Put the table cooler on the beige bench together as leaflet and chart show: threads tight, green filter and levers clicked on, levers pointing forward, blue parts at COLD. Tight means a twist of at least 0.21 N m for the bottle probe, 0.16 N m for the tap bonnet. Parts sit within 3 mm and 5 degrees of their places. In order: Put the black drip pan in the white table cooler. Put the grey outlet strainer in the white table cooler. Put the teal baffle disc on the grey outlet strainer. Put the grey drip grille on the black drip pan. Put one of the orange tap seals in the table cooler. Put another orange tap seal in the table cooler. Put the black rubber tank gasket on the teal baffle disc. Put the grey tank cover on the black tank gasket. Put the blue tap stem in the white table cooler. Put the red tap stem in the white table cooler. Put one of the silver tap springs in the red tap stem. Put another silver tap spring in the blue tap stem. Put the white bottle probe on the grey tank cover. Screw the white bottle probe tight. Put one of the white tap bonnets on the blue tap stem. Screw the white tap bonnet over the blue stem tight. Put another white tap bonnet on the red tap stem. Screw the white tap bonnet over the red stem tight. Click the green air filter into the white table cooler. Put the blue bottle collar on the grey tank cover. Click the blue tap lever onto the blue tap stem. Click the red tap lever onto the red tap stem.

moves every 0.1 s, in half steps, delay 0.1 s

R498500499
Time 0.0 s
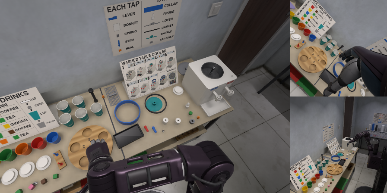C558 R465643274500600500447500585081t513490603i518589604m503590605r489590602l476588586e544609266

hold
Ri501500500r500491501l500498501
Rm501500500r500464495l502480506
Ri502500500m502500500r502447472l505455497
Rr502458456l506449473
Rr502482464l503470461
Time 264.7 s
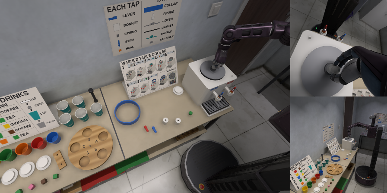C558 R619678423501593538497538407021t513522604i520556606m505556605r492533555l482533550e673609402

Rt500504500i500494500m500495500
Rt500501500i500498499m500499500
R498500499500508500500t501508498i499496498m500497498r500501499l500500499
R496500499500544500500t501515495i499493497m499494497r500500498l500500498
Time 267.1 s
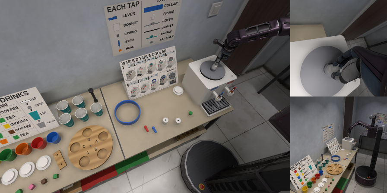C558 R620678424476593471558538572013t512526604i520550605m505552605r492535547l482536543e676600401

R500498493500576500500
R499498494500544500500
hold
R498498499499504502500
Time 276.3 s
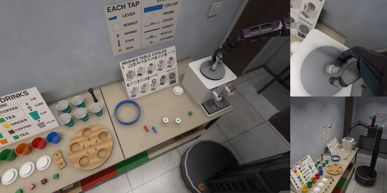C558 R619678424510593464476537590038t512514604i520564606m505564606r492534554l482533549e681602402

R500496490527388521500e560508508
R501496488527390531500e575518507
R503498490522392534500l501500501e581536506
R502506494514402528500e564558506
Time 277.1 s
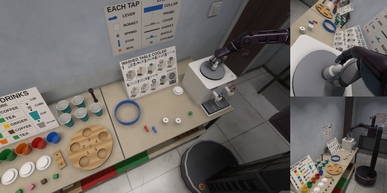C558 R619681424502600500401502489038t512514604i520564606m505564606r492534556l482533550e701618405

R496520495500406503500
R496516495502424501500
R498508496500456500500
R501502496500482500500
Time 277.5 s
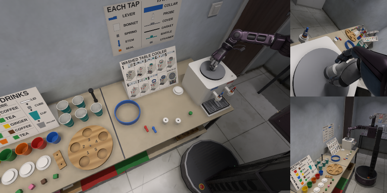C558 R619685423499600500424499435038t512514604i520564606m505564606r492534556l482533550e690629405

hold
hold
R498500499
hold
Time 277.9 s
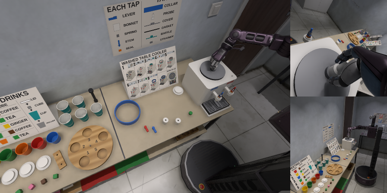C558 R620685423499600500426499432038t512514604i520564606m505564606r492534556l482533550e688630404

hold
Rt500505500i500494500m501495500
R500498497501500498500
Rt500505500i499493500m500494500
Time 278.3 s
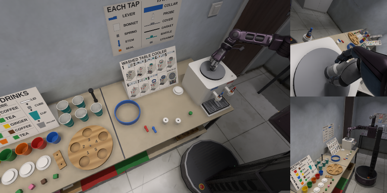C558 R619685423500600500426499433033t512516604i520561606m505562606r492534556l482533550e688630404

Rt500504500i499493500m500494500
Rt500504500i500493500m500494500
Rt500504500i500498499m500494499
Rt501506498i499495498m500497498
R501500498500506500500t502519494i498489496m499492496r500500498l500500498
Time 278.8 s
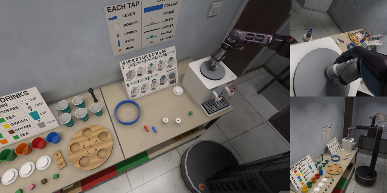C558 R619685423500600500426500432023t512520605i520555606m505556606r492534556l482533550e688630404

R501500498500538500500t503528490i498484495m499487494e538488504
R500500497500574500500r500500497l500500498
R501498498503594500500t503527489i497483494l501500498
R500498500502596501500t504530487i497482493m500486493r500500498e554450501
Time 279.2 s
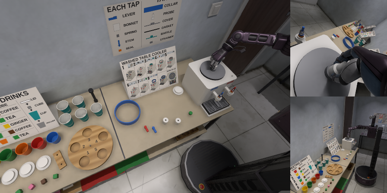C558 R619685423501600500412501453020t512522604i521554606m505555605r492534554l482533548e694628405

R498500499499588502500m500485493r500500498l500500498
R498500499499578502500r500500498l500500498
R500500497500568500500t506529487r500500498l500500498e504456498
R500498497500562500500t507525491i495486495m499487495r500500498l500500498e503488500
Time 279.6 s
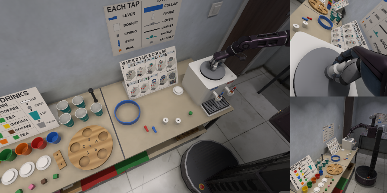C558 R619685423501600500401501512019t510523604i522553605m506555605r492534551l482533546e701617405

R500498497500558500500t508521493i496488496m499489496r500500498
R500498500500558500500t510523492i496487496m499487495r500501498l500501499
R500498500500556500500t510526490i497485495m498486494l500501499
R500498500502556501500t511529488i496483493m498484493
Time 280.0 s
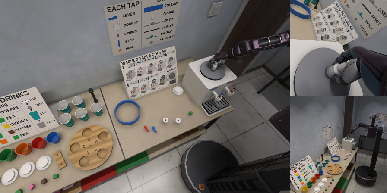C558 R619685423501600500414501551019t508523604i521554605m506556605r492534549l482533544e702616405

R500498500502550501500t511530487i496483493r499501499l500501499
R500498500500530500500t512530487i496483493e486502502
R500498500500512500500t514530487
hold
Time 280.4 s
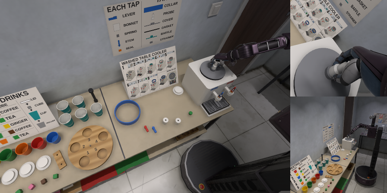C558 R619685423500600500433500574018t507523603i521553605m504555605r492535548l482535543e699619405

hold
R501498498498518499500t516530487i495483493r500501499
R501498498498530499500
R501498498501526498500
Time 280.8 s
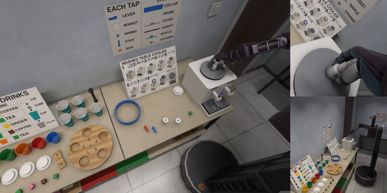C558 R619685423499600500437500578018t507523603i522552605m504555605r491535547l482535543e699619405

R501498498501512498500t517531486
hold
hold
Rt510516496i497491497m500492497
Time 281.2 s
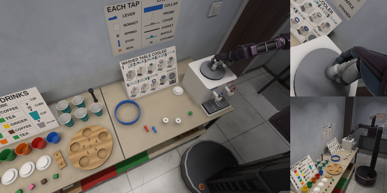C558 R619685423500600500446500584018t507523604i521552605m504555605r491536547l482535543e697620405

Rt499500500i500499500m500499500
Rt500498500i500502500m500502500
Rt501496500i500504500m500504500
Rt503491500i500511500m500510500r500500501l500500501
Rt505491500i499513499r500498505l500498504
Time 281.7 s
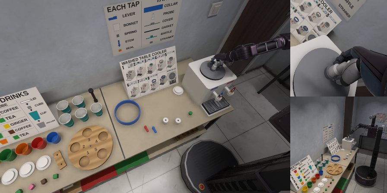C558 R619685424500600500446500584026t506519604i521556606m504559605r491536547l482535543e697620405

Rt505494501i499509500m501505500r500499504l500499503
Rt504499501i499503500r500498503l501498503
Ri499499500r500500504l501499504
Rt501501500r500500504
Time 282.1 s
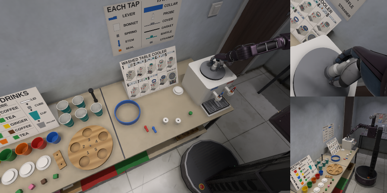C558 R619685423500600500446500584041t512512605i520567605m505566606r492534551l482533547e697620405

hold
hold
R500482497t500494500i500506500m500506500r500500501
R500462497
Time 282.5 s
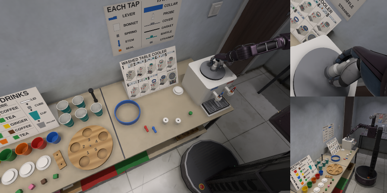C558 R619685423500600500446500584041t512513604i520566605m505566606r492534555l482532549e697620405

R500438497e511460498
R499422494e505448496
R498404496
R498402496
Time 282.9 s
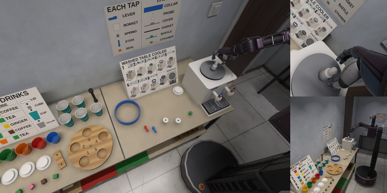C558 R620672423500600500446500584052t512507605i520572605m505572606r492534555l482532550e698613405

R500432497
R500472497
hold
hold
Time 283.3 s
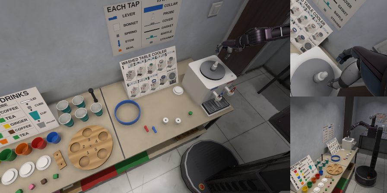C558 R620660423500600500446500584052t512507605i520572605m505572606r492534555l482532550e700606404

hold
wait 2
R500502497
hold
hold
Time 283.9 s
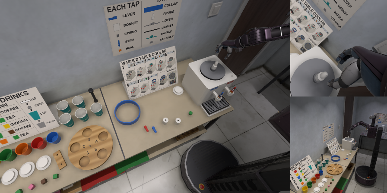C558 R620661423500600500446500584052t512507605i520572605m505572606r492534555l482532550e700606404

hold
B500503499
B499511494
B497522488
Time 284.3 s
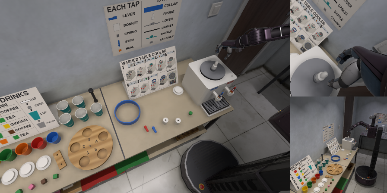C558 R620661423500600500446500584052t512507605i520572605m505572606r492534555l482532550e699606404

B496533483
B495543478
B494552474
B493558471
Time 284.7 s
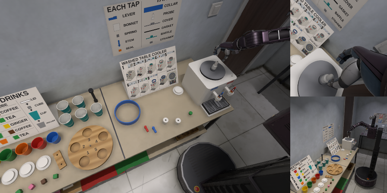C558 R614661418500600500451500587052t512507605i520572605m505572606r492534555l482532550e692606395

B494562468
B494564467
B493563468
B493560469
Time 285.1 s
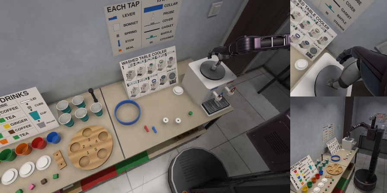C558 R602661409500600500459500591052t512507605i520572605m505572606r492534555l482532550e679606379

B494556471
B495549475
B496540479
B497529485
